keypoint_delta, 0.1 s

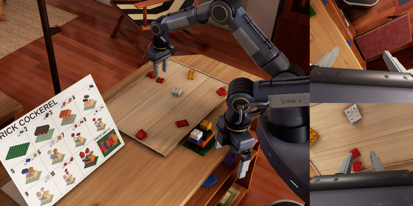R 32 997 1431, 0 100 -1, -73 0 -68, 42. L 215 816 751, 0 100 0, 38 0 -92, 110. Base. Camera 1084, 1 64 77, 100 -1 0

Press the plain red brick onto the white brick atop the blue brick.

R478513543499500500497501503 L500500500 B500500500
